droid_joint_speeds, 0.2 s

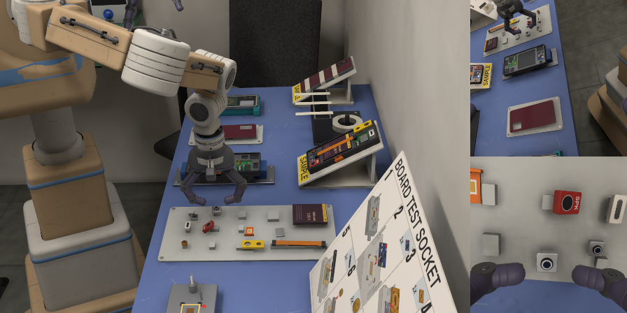R joints 86 66 -115 116 -64 -14 -22, 279 -399 31, 0 0 -100, -93 36 0, 36, tips 0 -27 130, 0 26 131. L joints 72 39 -46 126 -76 18 144, 297 65 302, -10 -74 -67, -83 43 -35, 126, tips 0 75 146, 0 -74 147. Torso joints 586. Base. Camera -22 -1456 800, 27 81 -51, 93 -35 -6

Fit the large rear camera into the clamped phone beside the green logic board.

[-0.15, -0.06, -0.03, -0.09, 0.16, -0.12, -0.10, 0.80, 0.000, 0.025, 0.000, 0.000, -0.029, -0.004, 0.00, 0.00, 0.00, 0.00, 0.00, 0.00, 0.00, 0.00, 0.000, 0.000, 0.000, 0.000, 0.000, 0.000, 0.000, 0.000, 0.000, 0.00]
